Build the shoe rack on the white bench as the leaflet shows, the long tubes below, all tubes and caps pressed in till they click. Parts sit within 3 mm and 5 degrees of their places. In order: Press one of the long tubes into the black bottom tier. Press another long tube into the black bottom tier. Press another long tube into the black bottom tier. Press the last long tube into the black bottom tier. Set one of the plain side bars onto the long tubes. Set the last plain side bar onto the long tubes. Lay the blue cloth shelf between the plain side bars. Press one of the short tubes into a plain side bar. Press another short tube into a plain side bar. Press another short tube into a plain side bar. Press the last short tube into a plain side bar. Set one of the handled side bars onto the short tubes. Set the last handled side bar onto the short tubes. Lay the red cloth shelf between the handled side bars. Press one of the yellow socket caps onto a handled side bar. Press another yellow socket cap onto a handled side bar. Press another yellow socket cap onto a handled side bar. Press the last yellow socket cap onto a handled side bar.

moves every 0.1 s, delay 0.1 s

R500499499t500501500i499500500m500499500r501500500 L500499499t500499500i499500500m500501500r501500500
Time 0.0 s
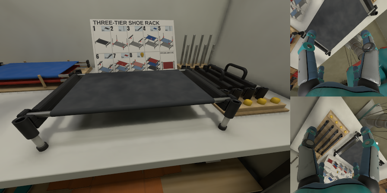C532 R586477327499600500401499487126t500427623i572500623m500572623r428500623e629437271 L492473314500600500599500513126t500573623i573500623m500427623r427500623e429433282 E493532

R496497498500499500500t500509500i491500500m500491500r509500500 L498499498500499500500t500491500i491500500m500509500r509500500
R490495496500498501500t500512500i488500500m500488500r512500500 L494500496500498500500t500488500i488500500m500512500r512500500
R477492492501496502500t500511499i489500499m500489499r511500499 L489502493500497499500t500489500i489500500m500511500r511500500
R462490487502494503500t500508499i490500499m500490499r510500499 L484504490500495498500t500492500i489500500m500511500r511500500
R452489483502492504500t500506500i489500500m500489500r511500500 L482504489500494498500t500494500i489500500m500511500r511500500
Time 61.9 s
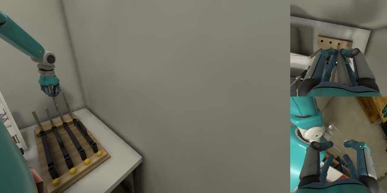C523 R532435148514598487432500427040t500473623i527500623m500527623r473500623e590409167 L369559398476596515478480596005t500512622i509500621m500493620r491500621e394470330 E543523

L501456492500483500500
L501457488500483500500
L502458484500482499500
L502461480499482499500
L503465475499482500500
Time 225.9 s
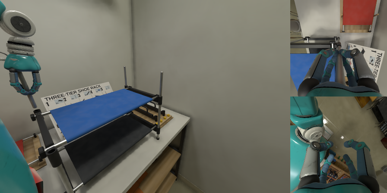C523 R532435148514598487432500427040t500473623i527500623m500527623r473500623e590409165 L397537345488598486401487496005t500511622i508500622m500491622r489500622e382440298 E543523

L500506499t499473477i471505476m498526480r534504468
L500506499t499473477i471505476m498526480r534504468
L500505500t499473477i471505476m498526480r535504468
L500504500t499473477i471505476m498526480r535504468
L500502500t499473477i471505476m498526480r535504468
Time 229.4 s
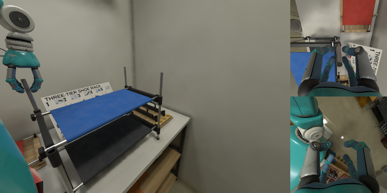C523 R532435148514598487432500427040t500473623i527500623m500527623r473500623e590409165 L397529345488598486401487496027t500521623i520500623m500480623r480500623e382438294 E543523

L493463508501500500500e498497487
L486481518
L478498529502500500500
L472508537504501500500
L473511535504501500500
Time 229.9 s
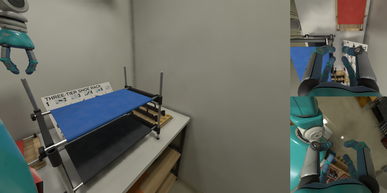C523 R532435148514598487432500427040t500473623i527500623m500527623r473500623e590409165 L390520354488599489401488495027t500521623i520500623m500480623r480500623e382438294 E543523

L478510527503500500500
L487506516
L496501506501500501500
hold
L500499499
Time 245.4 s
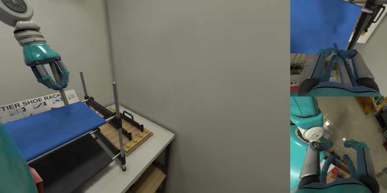C523 R532435148514598487432500427040t500473623i527500623m500527623r473500623e593409168 L432529339528596500477507597006t500509623i511500622m500489623r491500622e385436295 E543523

Lt501482488i474501481m502527479r521501486 B426500501
Lt501482488i475501482m502527480r520501486 B426499501
Lt501482488i475501482m502527480r520501487 B426499501
Lt501482488i475501482m502527480r520501487 B428500500
Lt501482488i475501482m502526480r519501487 B431500499
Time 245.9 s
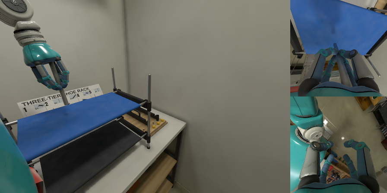C523 R532435148514598487432500427040t500473623i527500623m500527623r473500623e593409168 L432529339528596500477507597006t500509623i512500622m500489623r491500622e385436294 E543523

Li475501483m502526481r519501487 B431500499
Lt501483489i476501483m502526481r519501487 B434500500
Lt501483489i476501483m502526481r519501487 B437500500
Lt501483489i476501483m502526481r519501488 B440500500
Lt501483489i476501483m502526481r519501488 B442500500
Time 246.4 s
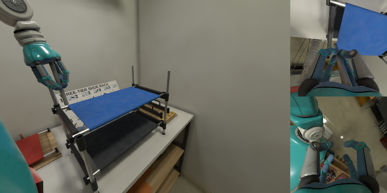C523 R532435148514598487432500427040t500473623i527500623m500527623r473500623e593409168 L432529339528596500477506597006t500509623i512500622m500489623r491500622e385436294 E543523

Lt501483489i476501483m502526481r519501488 B446500500
Lt501483489i476501483m502526481r519501487 B450500501
Lt501483489i476501483m502526481r519501487 B454500501
Lt501483489i476501483m502526481r519501488 B459500501
Lt501483489i476501483m502526481r519501488 B463500501
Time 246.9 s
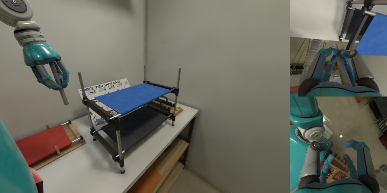C523 R532435148514598487432500427040t500473623i527500623m500527623r473500623e592409167 L432529339528596500477506597006t500509623i512500622m500489623r491500622e384436293 E543523

Lt501483489i476501483m502526481r519501488 B467500501
Lt501483489i476501483m502526481r519501488 B472500501
Lt501483489i476501483m502526481r519501488 B478500501
Lt501483489i476501483m502526481r519501488 B482500501
Lt501483489i476501483m502526481r518501488 B487500501
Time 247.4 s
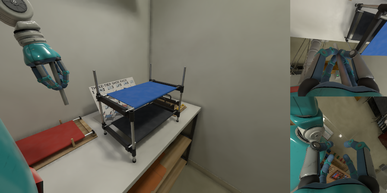C523 R532435148514598487432500427040t500473623i527500623m500527623r473500623e591409165 L432529339528596500477506597006t500509623i512500622m500489623r491500623e382436292 E543523

Lt501483489i476501483m502526481r518501488 B493500501
Lt501483489i476501483m502526481r518501488
Lt501483489i476501483m502526481r518501488
Lt501483489i476501483m502526481r518501488
Lt501483489i476501483m502526481r518501488
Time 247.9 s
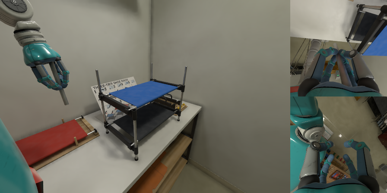C523 R532435148514598487432500427040t500473623i527500623m500527623r473500623e590409165 L432529339528596500477507597006t500509623i512500622m500489623r491500623e382436291 E543523

Lt501483489i476501483m502526481r518501488
Lt501483489i476501483m502526481r518501488
Lt501483489i476501483m503526481r518501488
Lt501483489i476501483m503526481r518501488
Lt501483489i476501483m503526481r518501488
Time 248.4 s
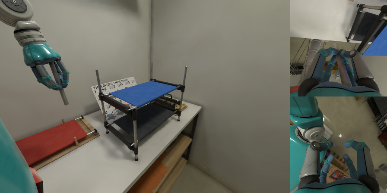C523 R532435148514598487432500427040t500473623i527500623m500527623r473500623e590409165 L432529339528596500477507597006t500509623i512500622m500489623r491500623e382436291 E543523

Lt501483489i476501483m503526481r518501488
L503498502t501483489i476501483m503526481r518501488
L512498507501501501500t501483489i476501483m503526481r518501488
L523497513502502502500t501483489i476501483m503526481r518501488
L535496519502503503500t501483489i476501483m503526481r518501488
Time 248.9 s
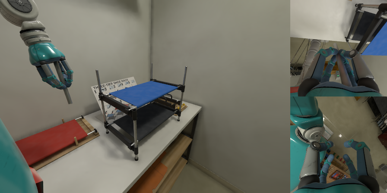C523 R532435148514598487432500427040t500473623i527500623m500527623r473500623e590409165 L437529342526596501478505597006t500509623i512500622m500489623r491500623e383437296 E543523

L543495522503504504500t501483489i476501483m503526481r518501488
L547495522503504504500t501483489i476501483m503526481r518501488
L548495517503503504500t501483489i476501483m503526481r518501488
L549495510504503503500t501483489i476501483m503526481r518501488
L550496503504504503500t501483489i476501483m503526481r518501488
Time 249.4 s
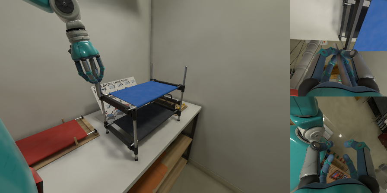C523 R532435148514598487432500427040t500473623i527500623m500527623r473500623e590409165 L459527351519598504484499599006t500509623i512500622m500489623r491500623e388447315 E543523

L551498495504504503500t501483489i476501483m503526481r518501488
L550501490504504503500t501483489i476501483m503526481r518501488e533534538
L549505486504504503500t501483489i476501483m503526481r518501488
L543508485504503502500t501483489i476501483m503526481r518501488
L529512488503502502500t501483489i476501483m503526481r518501488
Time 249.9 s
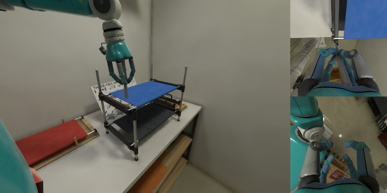C523 R532435148514598487432500427040t500473623i527500623m500527623r473500623e590409165 L488529347513598511493490599006t500509623i511500622m500489623r491500623e409469339 E543523

L515513493502502501500t501483489i476501483m503526481r518501488
L505512497t501483489i476501483m503526481r518501488
L500509498t501483489i476501483m503526481r518501488
L499505499t501483489i476501483m503526481r518501488
L500502500t501483489i476501483m503526481r518501488
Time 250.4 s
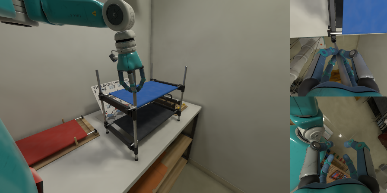C523 R532435148514598487432500427040t500473623i527500623m500527623r473500623e590409165 L492535345513598513494488599006t500509623i511500622m500489623r491500623e414474342 E543523

Lt501483489i476501483m503526481r518501488
Lt501483489i476501483m503526481r518501488
Lt501483489i476501483m503526481r518501488
Lt501483489i476501483m503526481r518501488
Lt501483489i476501483m503526481r518501488
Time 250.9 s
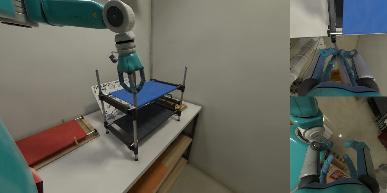C523 R532435148514598487432500427040t500473623i527500623m500527623r473500623e590409165 L493535345513598513494488599006t500509623i511500622m500489623r491500623e414475342 E543523

Lt501483489i476501483m503526481r518501488
L499498499t501483489i476501483m503526481r518501488
Lt501483489i476501483m503526481r518501488
Lt501483489i476501483m503526481r518501488
Lt501483489i476501483m503526481r518501489
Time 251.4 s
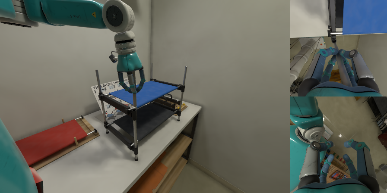C523 R532435148514598487432500427040t500473623i527500623m500527623r473500623e590409165 L492535345513598513494488599006t500509623i511500622m500489623r491500623e414474342 E543523

Lt501483489i476501483m503526481r518501489
Lt501483489i476501483m503526481r518501489
L499501500501500501500t501483489i476501483m503526481r518501488
L497505501502500502500t501483489i476501483m503525481r518501488
L497506501502500501500t501483489i476501483m503525481r518501488
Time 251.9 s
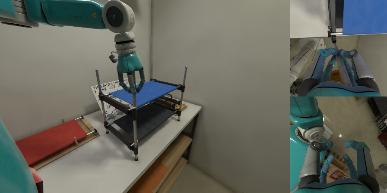C523 R532435148514598487432500427040t500473623i527500623m500527623r473500623e590409165 L492536345512598514495487599006t500509623i511500622m500489623r491500623e414475342 E543523

L498506500t501483489i476501483m503525481r517501489
L499506499t501483489i476501483m503526481r518501489
L500507499t501483489i476501483m503526481r518501489
L500506500t501483489i476501483m503526481r518501489
L500504500t501483489i476501483m503526481r518501489
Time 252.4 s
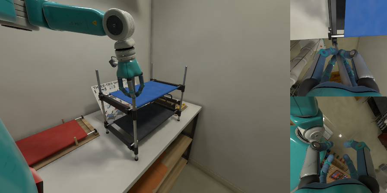C523 R532435148514598487432500427040t500473623i527500623m500527623r473500623e590409165 L491540346511598515495486599006t500509623i511500622m500489623r491500623e414477342 E543523

Lt501483489i476501483m503526481r518501489
Lt501483489i476501483m503526481r517501489
Lt501483489i476501483m503525481r517501489
Lt501483489i476501483m503525481r517501489
L500500500t501483489i476501483m503525481r517501489
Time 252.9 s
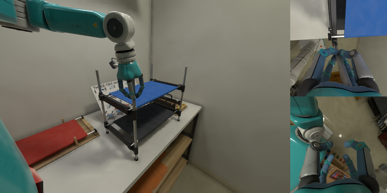C523 R532435148514598487432500427040t500473623i527500623m500527623r473500623e590409165 L491541346511598515495486599006t500509623i511500622m500489623r491500623e414477342 E543523

L500503500t501483489i476501483m503525481r517501489
L499507499t501483489i476501483m503526481r517501489
L499509499t501483489i476501483m503526481r518501489
L500510499t501483489i476501483m503526481r518501489
L500510500t501483489i476501483m503526481r517501489
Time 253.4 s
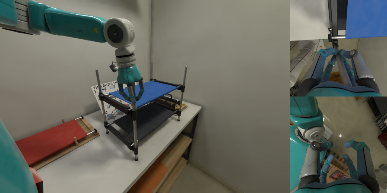C523 R532435148514598487432500427040t500473623i527500623m500527623r473500623e590409165 L492544346511598515495485599006t500509623i512500622m500489623r491500623e414479342 E543523

L499514499t501483489i476501483m503525481r517501489
L499514499i477500485m500524484r522500484
hold
Lt500482488i476500484m500525483r523500483
hold
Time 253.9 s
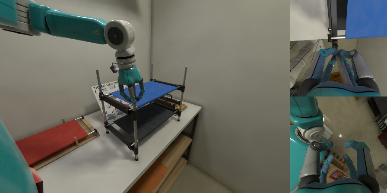C523 R532435148514598487432500427040t500473623i527500623m500527623r473500623e590409166 L492545346512598516494485599006t500509623i512500622m500489622r492500622e414480343 E543523

Lt500484490i479500487m500522486r520500486
L499510499t500493496i490500495m500510495r509500495
L499504500t500501500i501500500m500499500r499500500
L499501500t500502500i502500500m500498500r498500500
L500498499t500503500i503500500m500497500r498500500
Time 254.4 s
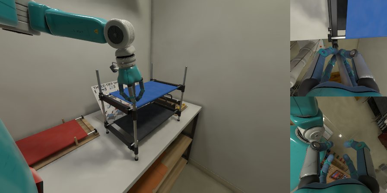C523 R532435148514598487432500427040t500473623i527500623m500527623r473500623e590409165 L492544346512598515495486599010t500511623i514500623m500487623r490500623e414479342 E543523

L499497499t500503500i503500500m500497500r497500500
Lt500509500i508500500m500492500r491500500
L500498500i506500500m500494500
Li504500500
Lm500498500
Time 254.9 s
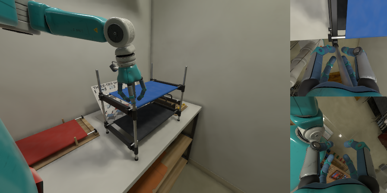C523 R532435148514598487432500427040t500473623i527500623m500527623r473500623e590409165 L492544346511598515495486599025t500519623i520500623m500481623r482500623e414479342 E543523

Lr498500500
L499497499t500506499i506500500m500493500r493500500
L499492499t500507499i507500500m500493500r492500500
L500486500t500506500m500494500
L500478500
L500471500
